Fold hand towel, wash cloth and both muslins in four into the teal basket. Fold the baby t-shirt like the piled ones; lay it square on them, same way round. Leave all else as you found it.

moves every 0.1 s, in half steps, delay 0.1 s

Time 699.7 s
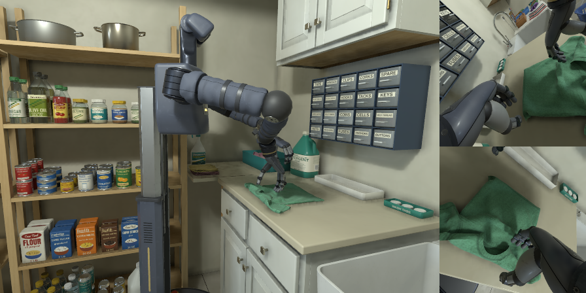C508 R556579518463593495592538513070t515504625i521589626m504589625r487589621l472592608e544495441 L585562571513599497435511575028t515475624i521431625m504431625r488431622l472428609e517495652

R498514498 L517510504504524503500
R498514498 L518510502504522503500
R498514500 L516510502504522503500
R498512500 L516510502504520503500
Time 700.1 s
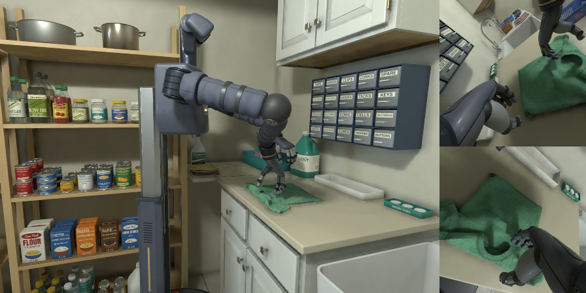C508 R556582518463593495592538513070t515504625i521589626m504589625r487589621l472592608e544497442 L589564571510599499449506586028t515475624i521431625m504431625r488431622l472428609e522495650

R498512500 L514512500504520501500
R498512498 L512512501504520501500e520500485
R498512498 L512510502506518503500
R498510498 L512508502504514501500
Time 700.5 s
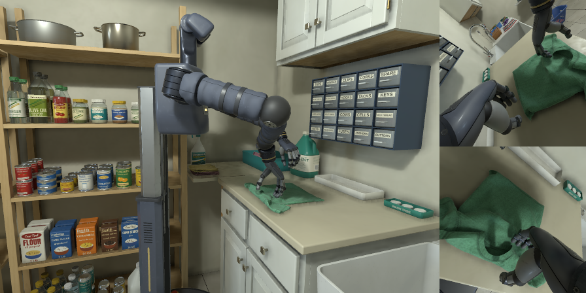C508 R556584518463593495592538513070t515504625i521589626m504589625r487589621l472592608e543499442 L592567572508600500462503593028t515475624i521431625m504431625r488431622l472428609e526496647

L506508499502510502500
hold
R500500500
hold
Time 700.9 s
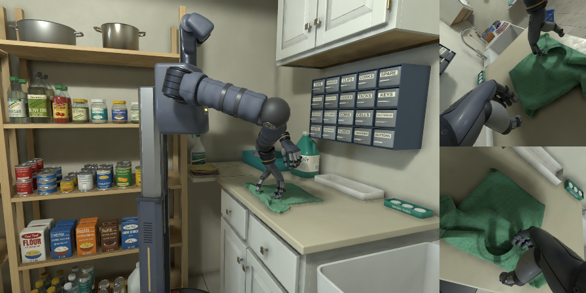C508 R555586518463593495592538513070t515504625i521589626m504589625r487589621l472592608e543500442 L594568572507600502470500595028t515475624i521431625m504431625r488431622l472428609e529496644

hold
R494502499
R486502498500502500500
R481502496
R479502495
